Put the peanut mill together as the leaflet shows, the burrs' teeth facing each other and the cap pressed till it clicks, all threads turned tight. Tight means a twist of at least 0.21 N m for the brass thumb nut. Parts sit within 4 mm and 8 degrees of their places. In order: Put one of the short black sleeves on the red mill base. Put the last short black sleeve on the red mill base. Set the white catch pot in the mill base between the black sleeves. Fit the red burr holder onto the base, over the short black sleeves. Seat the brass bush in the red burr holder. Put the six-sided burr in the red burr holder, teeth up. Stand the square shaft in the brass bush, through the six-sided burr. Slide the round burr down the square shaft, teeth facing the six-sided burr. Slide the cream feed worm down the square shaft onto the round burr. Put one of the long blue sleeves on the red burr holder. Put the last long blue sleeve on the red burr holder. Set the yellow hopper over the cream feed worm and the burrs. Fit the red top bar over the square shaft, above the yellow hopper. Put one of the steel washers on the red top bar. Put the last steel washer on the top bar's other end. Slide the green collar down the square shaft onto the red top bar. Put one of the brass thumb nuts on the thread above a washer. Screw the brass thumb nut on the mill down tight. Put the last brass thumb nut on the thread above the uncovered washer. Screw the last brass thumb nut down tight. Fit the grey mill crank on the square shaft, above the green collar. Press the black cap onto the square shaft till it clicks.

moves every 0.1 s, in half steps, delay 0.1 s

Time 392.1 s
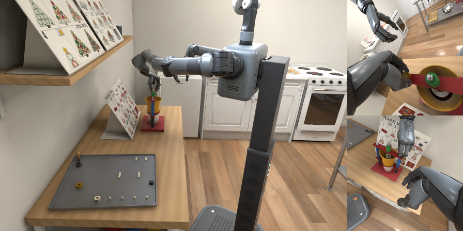C523 R521617678522594473402522497040t517518624i526575625m506575624r485575621e622577687 L472628653500600500423500437020t517472624i525436625m506435624r487458557e499570567

L503498501498490501500t501488497i500506499m500505498
L501498502498478501500t500498500i500501500m500501500
L500498500501460502500t500501500i500499500m500499500
L500500500501442502500t500501500i500498500m500498500
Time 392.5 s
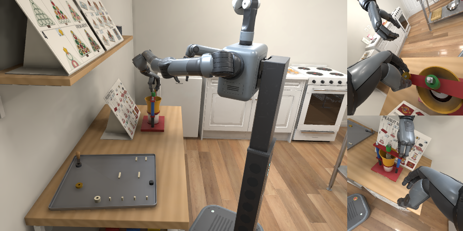C523 R521617678522594473402522497040t517518624i526575625m506575624r485575621e622577687 L473628653500600499428499431021t516473624i525436625m506434625r487458557e496571563

L499500498500426500500t501501500i500498500m500498500e465520416
L500502500502416499500t501502500i500497500m500498500
L501502502502412499500t500503500i500497500m500497500
L501500502502410499500m500499500e494522459
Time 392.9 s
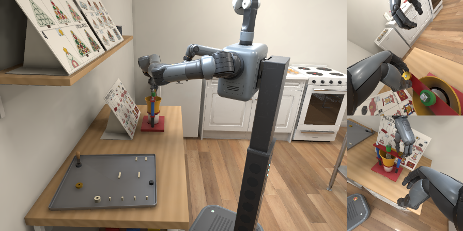C523 R521617678522594473402522497040t517518624i526575625m506575624r485575621e623577687 L472628653499600499473499404026t517475624i525432625m506432625r487458557e489576546

L501500502501408502500i500499500r500501503
L500502500501404502500t500500499r500501505
L499500503501402502500r500502506
L498500501501402502500r500501506
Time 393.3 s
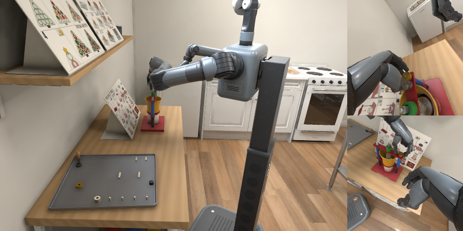C523 R521617678522594473402522497040t517518624i526575625m506575624r485575621e622578687 L473628653500600499542499409030t517477624i526430625m506431625r487459559e489581540

L498500501499400503500t500499500r500501505
L497500499498400501500r500500503e536508574
L498500501498410501500
L497500499498426501500
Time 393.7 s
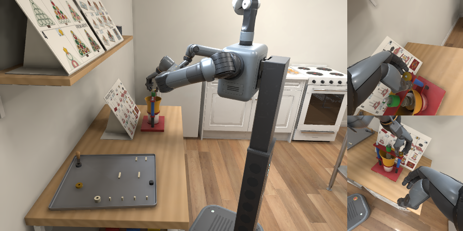C523 R521617678522594473402522497040t517518624i526575625m506575624r485575621e622577687 L472628653500600500593500462029t517476624i526430625m506431625r487460566e495586552

L499500498498452501500
L501500497497480502500
hold
hold
